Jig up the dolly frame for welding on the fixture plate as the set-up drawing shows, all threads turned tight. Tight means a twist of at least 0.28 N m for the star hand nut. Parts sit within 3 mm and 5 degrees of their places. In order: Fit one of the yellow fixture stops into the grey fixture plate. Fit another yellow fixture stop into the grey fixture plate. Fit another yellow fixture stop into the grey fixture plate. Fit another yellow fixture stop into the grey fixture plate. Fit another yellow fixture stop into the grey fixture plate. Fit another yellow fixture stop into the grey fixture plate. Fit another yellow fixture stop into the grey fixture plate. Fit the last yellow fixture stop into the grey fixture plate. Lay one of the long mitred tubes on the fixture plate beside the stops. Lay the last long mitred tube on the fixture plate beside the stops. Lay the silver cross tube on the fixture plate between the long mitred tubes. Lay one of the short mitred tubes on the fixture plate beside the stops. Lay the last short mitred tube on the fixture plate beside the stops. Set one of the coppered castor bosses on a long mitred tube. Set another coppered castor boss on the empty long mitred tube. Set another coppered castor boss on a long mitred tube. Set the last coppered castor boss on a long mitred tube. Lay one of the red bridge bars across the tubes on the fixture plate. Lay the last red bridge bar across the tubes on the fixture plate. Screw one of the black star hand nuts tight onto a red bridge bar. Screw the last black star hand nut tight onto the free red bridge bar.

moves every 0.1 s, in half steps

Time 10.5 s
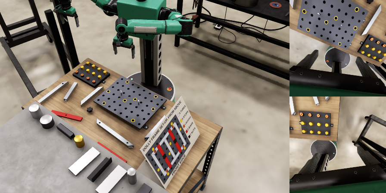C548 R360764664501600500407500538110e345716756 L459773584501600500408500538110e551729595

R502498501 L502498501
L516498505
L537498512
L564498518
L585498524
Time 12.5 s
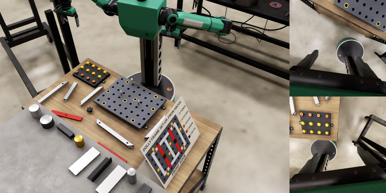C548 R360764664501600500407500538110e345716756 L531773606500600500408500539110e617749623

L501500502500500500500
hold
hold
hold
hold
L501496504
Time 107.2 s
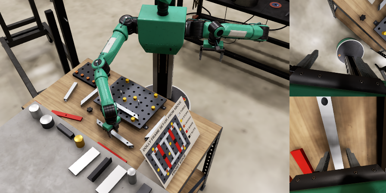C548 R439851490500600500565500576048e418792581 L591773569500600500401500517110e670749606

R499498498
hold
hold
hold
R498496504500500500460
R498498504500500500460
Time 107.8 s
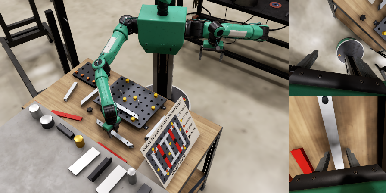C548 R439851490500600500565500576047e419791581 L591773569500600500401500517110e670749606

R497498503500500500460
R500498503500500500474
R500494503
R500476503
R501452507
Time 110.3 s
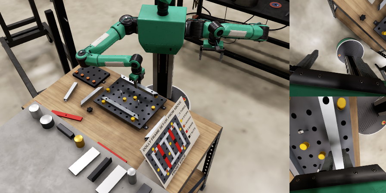C548 R477829571501600500561499579025e390788600 L591772569500600500401500517110e670749605

R506518513e501512502
Re500504500
R500496503
hold
R498496501
R500502497
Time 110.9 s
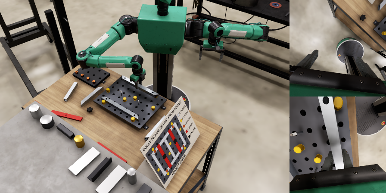C548 R478832573501600501561499579025e390790600 L591773569500600500401500517110e670749605

R502508493
R501516494
R500522500
R499520506
R501516507
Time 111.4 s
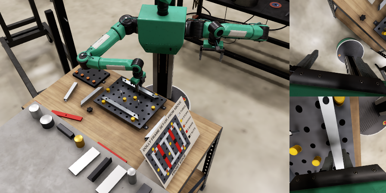C548 R478838571501600501561499579025e391793601 L591773569500600500401500517110e670749605

R502510506
R501508504
R501502504
hold
hold
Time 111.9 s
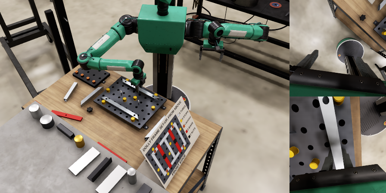C548 R479841572500600500560500580025e391794601 L591773569500600500401500517110e670749605

R501502504500500500513
hold
hold
hold
R498486501
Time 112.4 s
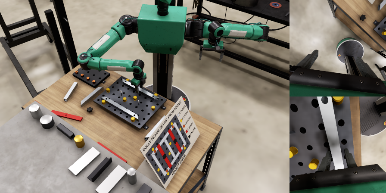C548 R479841572500600501560499580038e391794601 L591773569500600500401500517110e670749605

R497464503
R484446503500504500500
R460438504500512500500
R431446507500520500500
R409464509500526500500
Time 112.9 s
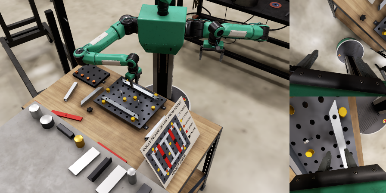C548 R468827573500600500569500573038e385788605 L591773569500600500401500517110e670749605

R399480509500528500510
R397492509500528500500e435478588
R395498507500530500500
R398498508500530500500
R397498509500530500500
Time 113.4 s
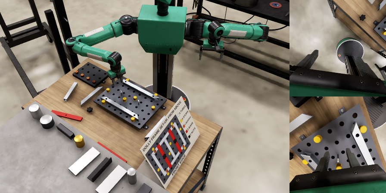C548 R441826575501600500586499551048e369783629 L591772569500600500401500517110e670749605

R397498509500528500500
R397498509500528503500
R397500509500530503500
R397500506500530500500
R397498506500530500500
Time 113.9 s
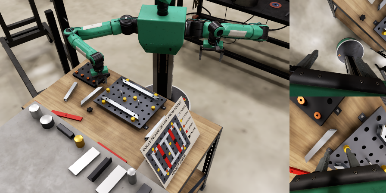C548 R412826577501600500597499526048e361779652 L591772569500600500401500517110e670749605

R398498508500528500500
R398500508498528501500
R397500509498530501500
R397500509501530502500
R398502508501530502500
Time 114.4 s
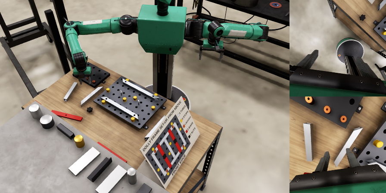C548 R384826579501600500600499498048e360775667 L591772569500600500401500517110e670749605

R400504506498530501500
R401504508498528501500
R404506508500526500500
R417510505500524500500
R440514505500518503500
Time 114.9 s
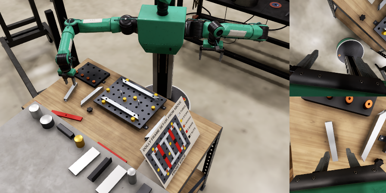C548 R359829580501600500596499474048e360774673 L591772569500600500401500517110e670749605

R467512504500510503500
R490506503
hold
hold
R501496502
hold
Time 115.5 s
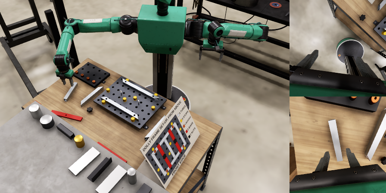C548 R356830581500600500596500471048e360774674 L591772569500600500401500517110e670749605

hold
R503496500
hold
hold
hold
R502514506
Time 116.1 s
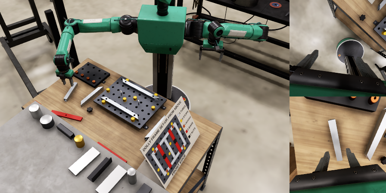C548 R356830580500600500596500471048e360774673 L591772569500600500401500517110e670749605

R500534510
R499548511
R499554508
R499550506
R503546503
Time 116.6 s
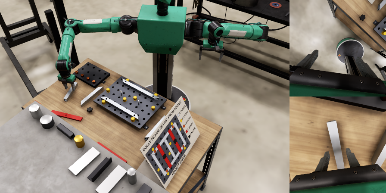C548 R356844582500600500596500471048e360775674 L591772569500600500401500517110e670749605

R503536503e498500491
R501530502
R501514502
R503506503
hold
hold
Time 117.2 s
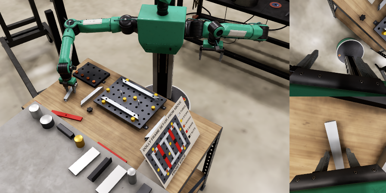C548 R356849582500600500596500471048e360775673 L591772569500600500401500517110e670749605

R503498500499500498460
R503498500500500500460
R501496502500500500462
hold
R501484502
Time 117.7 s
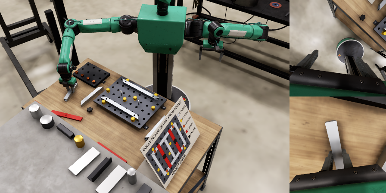C548 R356849582500600500596500471025e360775673 L590772569500600500401500517110e670749605

R501460502
R512430498
R531408493500502500500
R554408487500506500500
R577424481500506500500
